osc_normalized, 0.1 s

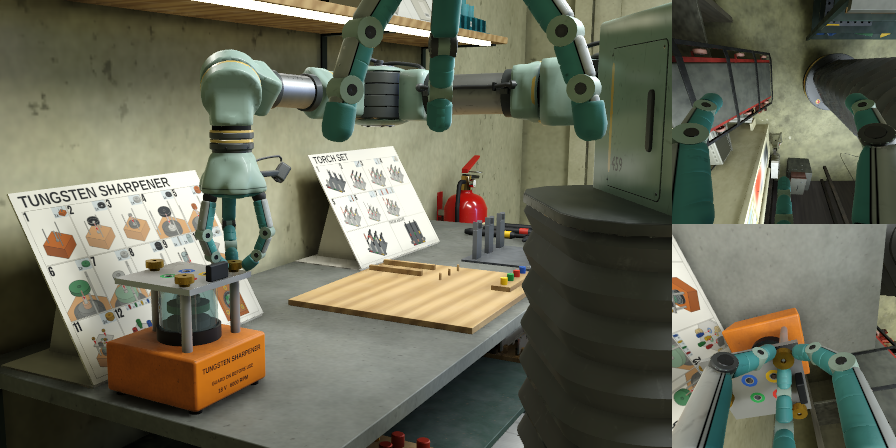R 571 -203 179, 1 0 -100, -28 96 0, 23, tips 0 -19 147, 17 10 146, -17 10 147. L 346 359 386, 0 0 -100, 0 -100 0, 142, tips 0 82 147, 71 -41 147, -71 -41 147. Base. Camera 411 849 397, 2 -99 -16, -100 -2 0

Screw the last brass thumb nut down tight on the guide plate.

[0.000, 0.000, 0.000, 0.000, 0.000, 0.000, 0.91, 0.000, 0.025, -0.011, -0.021, -0.009, -0.013, 0.023, -0.012, -0.013, 0.000, 0.000, 0.000, 0.000, 0.000, 0.000, -1.00, 0.000, 0.000, 0.000, 0.000, 0.000, 0.000, 0.000, 0.000, 0.000, 0.000, 0.000, 0.000]
